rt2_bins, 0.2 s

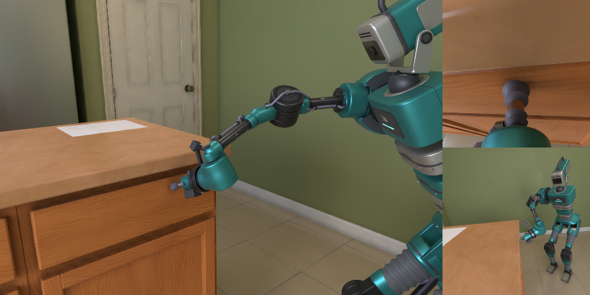R 669 -23 822, 79 -48 -38, -55 -83 -8, 40. Camera 455 845 1156, 9 -97 -25, -100 -9 0

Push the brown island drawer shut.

0 129 126 128 128 128 128 0
